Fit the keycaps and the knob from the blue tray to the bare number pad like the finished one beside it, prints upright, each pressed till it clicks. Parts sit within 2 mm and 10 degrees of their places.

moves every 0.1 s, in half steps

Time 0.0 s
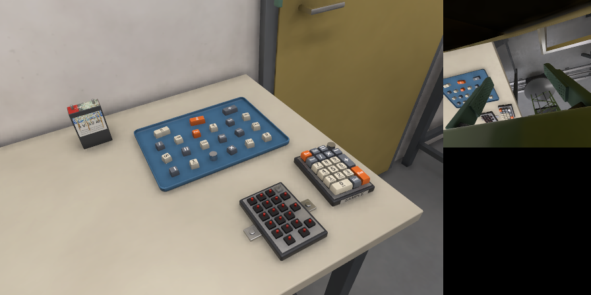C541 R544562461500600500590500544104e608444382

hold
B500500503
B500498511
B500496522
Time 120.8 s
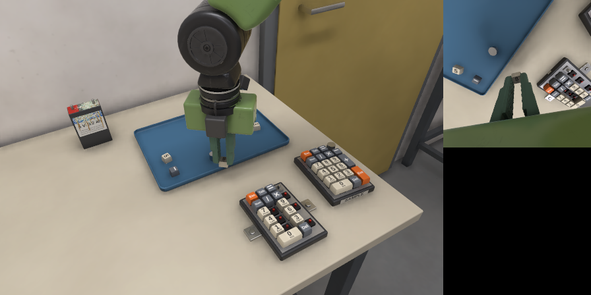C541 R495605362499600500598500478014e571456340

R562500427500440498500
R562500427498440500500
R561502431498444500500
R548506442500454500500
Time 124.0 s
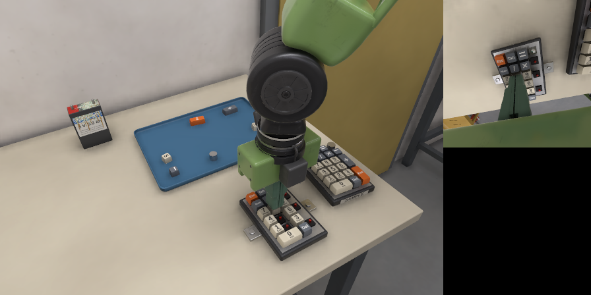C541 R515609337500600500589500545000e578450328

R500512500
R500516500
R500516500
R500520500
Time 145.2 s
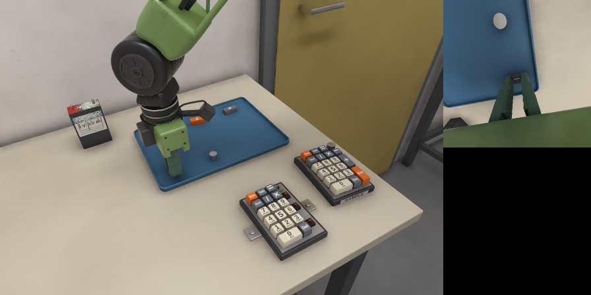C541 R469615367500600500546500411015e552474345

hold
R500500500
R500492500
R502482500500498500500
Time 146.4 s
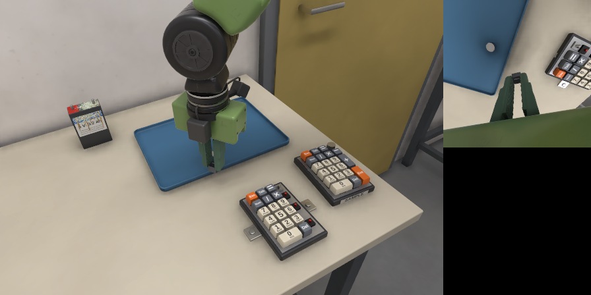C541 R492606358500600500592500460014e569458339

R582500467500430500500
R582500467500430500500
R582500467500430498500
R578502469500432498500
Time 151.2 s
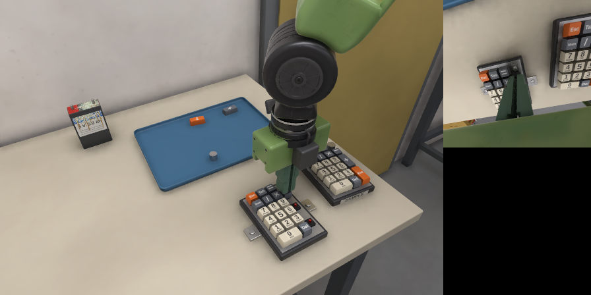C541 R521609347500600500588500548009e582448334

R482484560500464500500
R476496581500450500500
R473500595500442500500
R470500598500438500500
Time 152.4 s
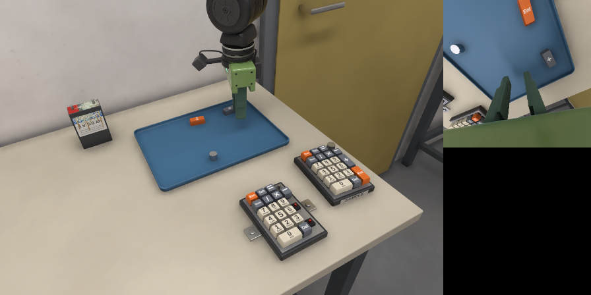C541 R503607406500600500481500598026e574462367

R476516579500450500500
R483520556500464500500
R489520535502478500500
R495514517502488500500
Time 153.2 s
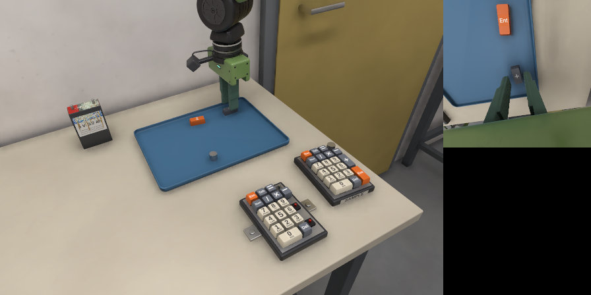C541 R499612420500600500452500588026e570469376

hold
R500512500
R500522500
R500518500500502500500
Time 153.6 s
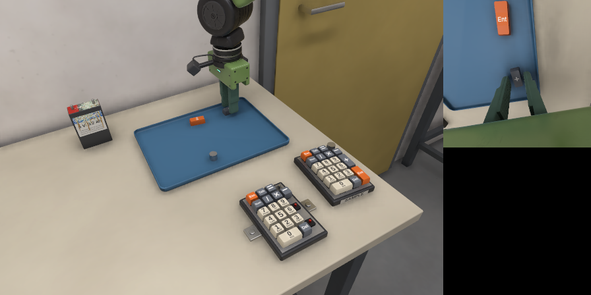C541 R499615420500600500452500588026e569470377

R500506500500502500474
hold
hold
hold
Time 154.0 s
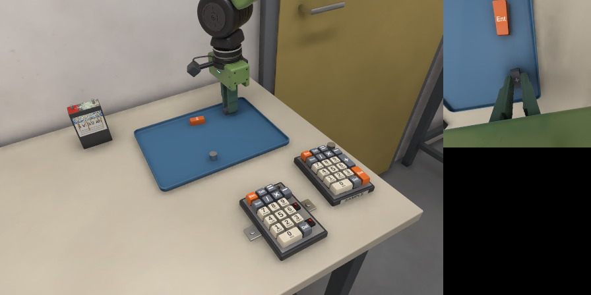C541 R499615420500600500453500588015e569470377

hold
hold
R500498500
R500492500
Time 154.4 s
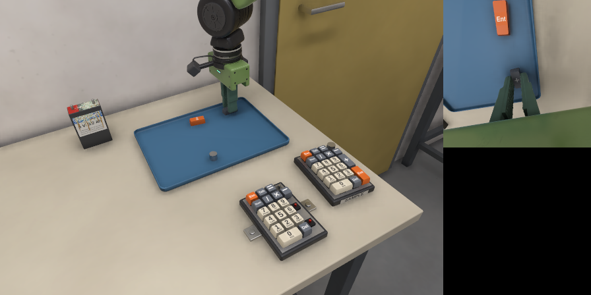C541 R499615420500600500453500588015e569470377

R501482496
R505472485500508500500
R511466467500518500500
R519464445500532500500
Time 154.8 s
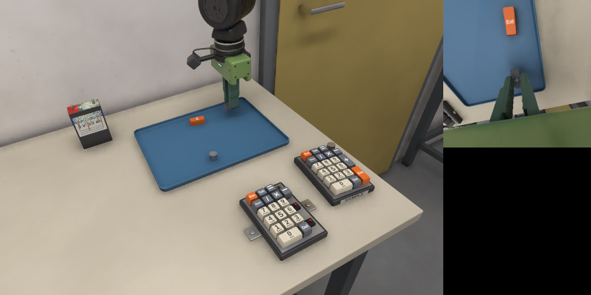C541 R501609415500600500461500592015e572466374

R526470424500544500500
R528480412500550500500
R529492408498552500500
R531500408498554500500
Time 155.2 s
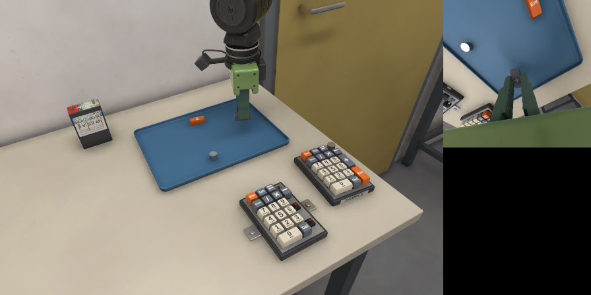C541 R507606396500600500498500600015e577458362

R531500406500554500500
R529500406500554500500
R529500408498554500500
R531500408498552500500
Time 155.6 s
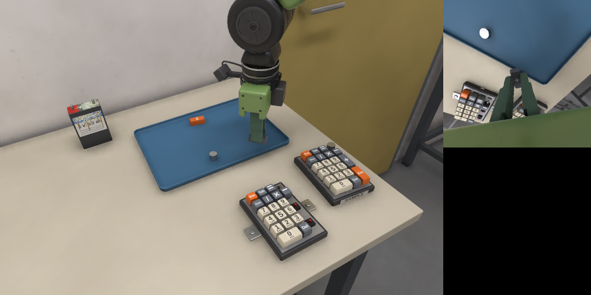C541 R513606376500600500538500593015e580452351

R531500406498552500500
R531498406498554500500
R531500408500554500500
R531502408500554500500
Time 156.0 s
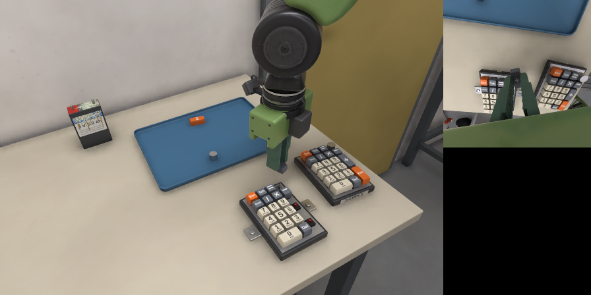C541 R520606355499600501571500571015e583448339

R528502410498552500500
R523506427498542500500
R517508446498532500500
R511508467498520500500
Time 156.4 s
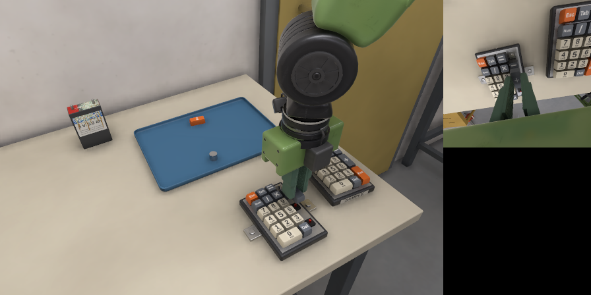C541 R524607341500600500588500547015e585446330

R505506483500510500500
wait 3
R500500500
hold
hold
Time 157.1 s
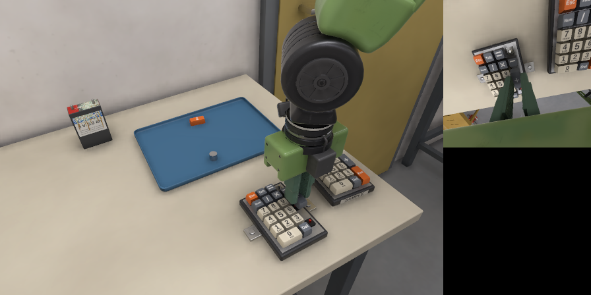C541 R525607340500600500589500545015e585446329

R500508500
R500516500
R500518500
R500514500
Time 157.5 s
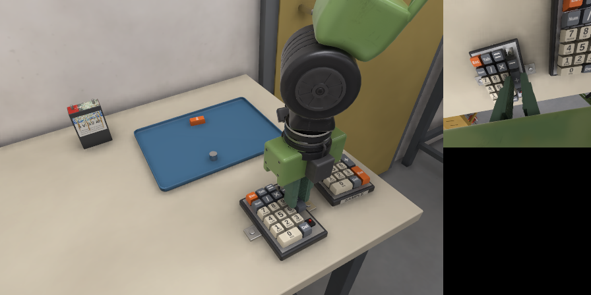C541 R525610340500600500589500545015e583447330

hold
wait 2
R500500500
R500498500500500498510
R500498500500500498507
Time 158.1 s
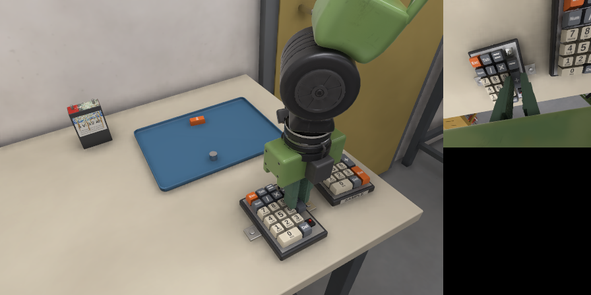C541 R525611340500600500589500545015e582447330

hold
hold
hold
hold
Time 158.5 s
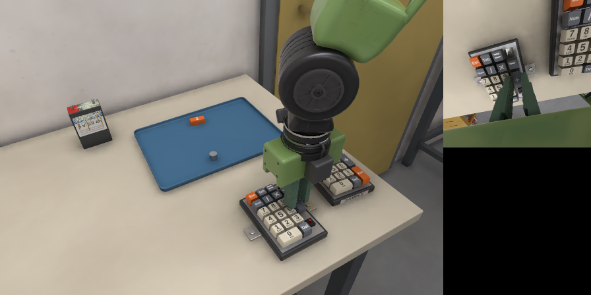C541 R525610340500600500589500545016e582447330

hold
hold
hold
R500496500
R500492500500500500478
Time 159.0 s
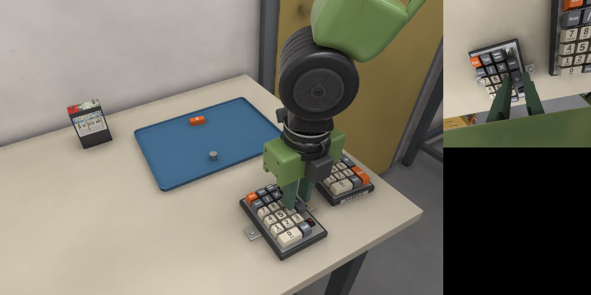C541 R525610340500600500589500545022e582447330

hold
hold
R500500500
hold
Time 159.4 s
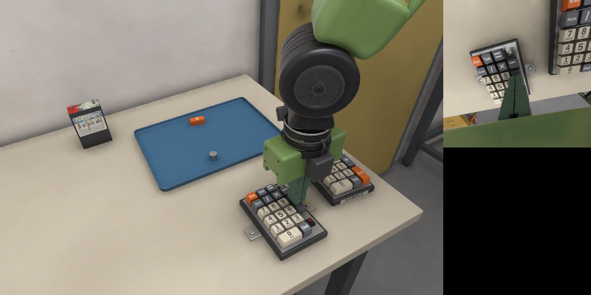C541 R525609340500600500589500545000e583447329

R500506500
R500514500
R500518500
R500516500
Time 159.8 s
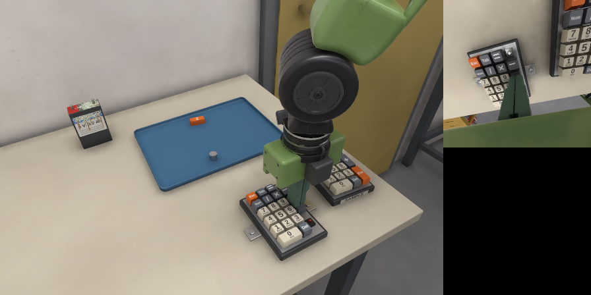C541 R525611340500600500589500545000e581448330

R500520500
R500524500
R500526500
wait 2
R500506500
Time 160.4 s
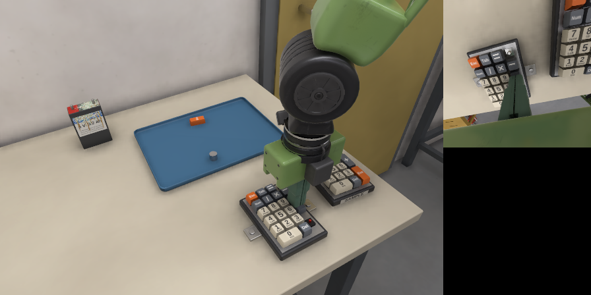C541 R525611340500600500589500545000e581448330

R500490502500500500520
R491478513500494500500
R482474527500484500500
R467486551500472500500
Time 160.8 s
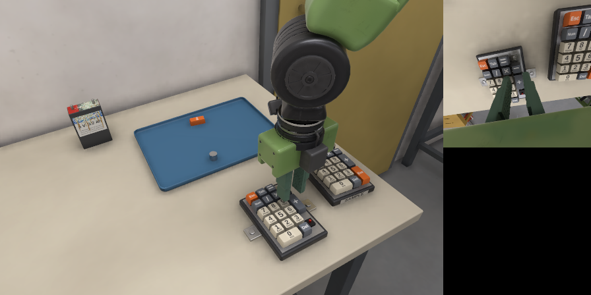C541 R522607344500600500585500552026e583447331

R456496567500462500500
R448500577500456500500
R447500581500454500500
R447500583500454502500
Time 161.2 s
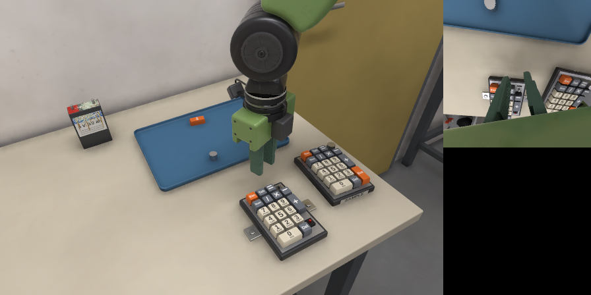C541 R512607358500600500567500574026e579451340

R445502581500454502500
R447500581502454500500
R447500581502452500500
R447500581500452500500
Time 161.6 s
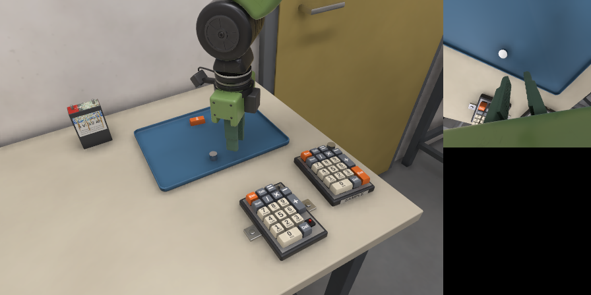C541 R501607376500600500537500593026e573457350

R447500581500454500500
R445502581502454502500
R447502581502454502500
R447504581500454500500
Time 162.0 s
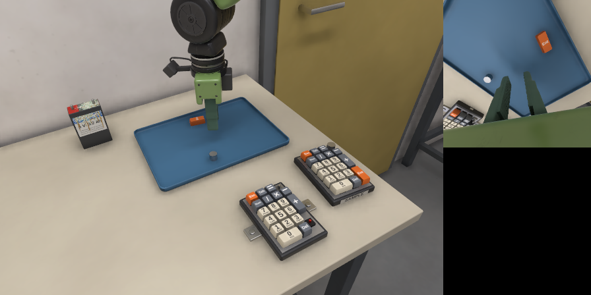C541 R489607394500600500503500600026e567465360

R447510579500456500500
R456516565502462500500
R470518547502472502500
R482518527502484502500
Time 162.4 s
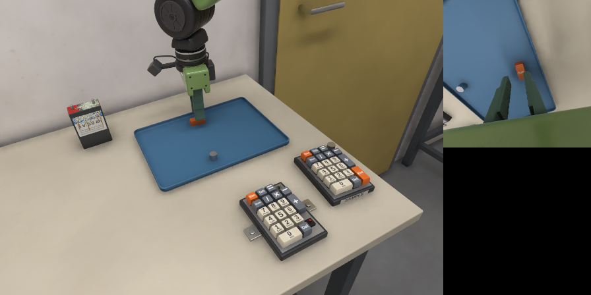C541 R480611409500600500474500596026e561474369

R489514514500492500500
R495508505
hold
hold
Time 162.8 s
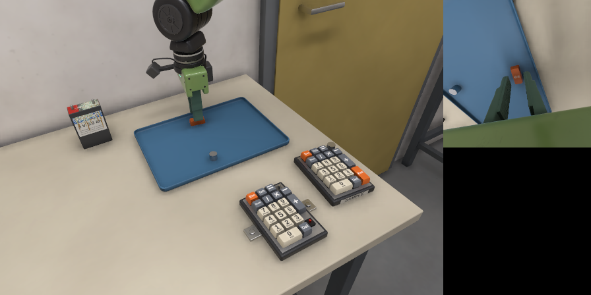C541 R479612410500600500471501596026e559476370

hold
hold
R500512500
R500522500500502500500
R500518500
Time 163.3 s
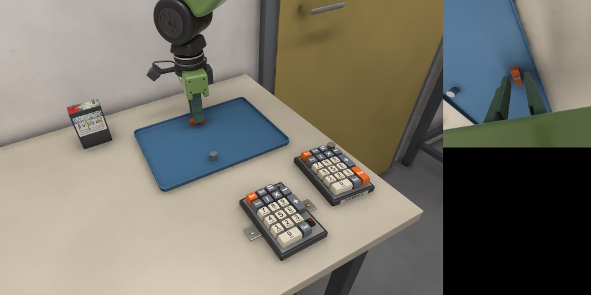C541 R479614410500600500472500596026e558477371

R502506500500500500474
hold
hold
hold
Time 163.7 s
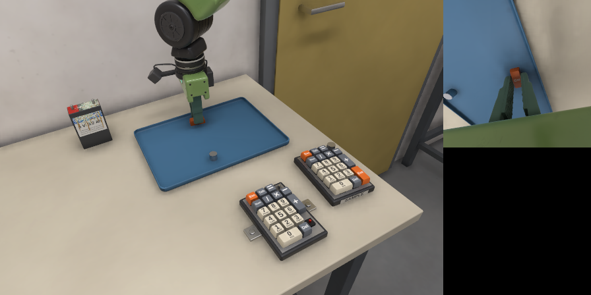C541 R479615410500600500472501596015e558477371

hold
hold
R500498500
R500490500
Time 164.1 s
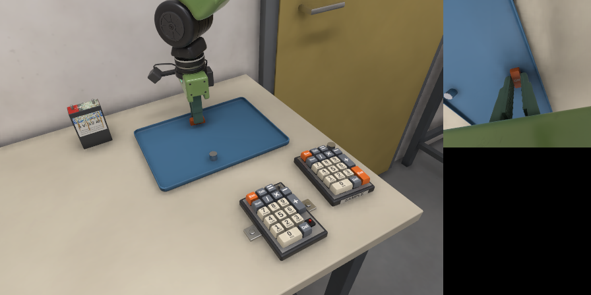C541 R479615410500600500472501596015e558477371

R500482498502502500500
R509472485500508500500
R521466467500516500500
R536464444500528500500
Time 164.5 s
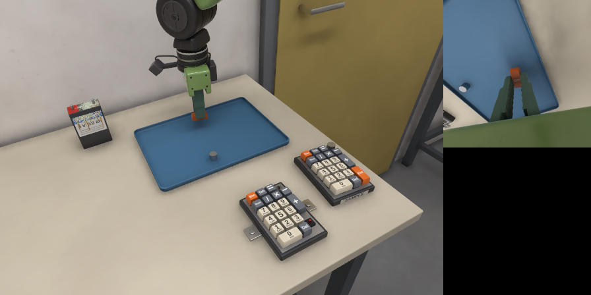C541 R482609405500600500481500598015e561473368

R548470424500538500500
R556482413500544500500
R559492410498546500500
R557498409498546500500
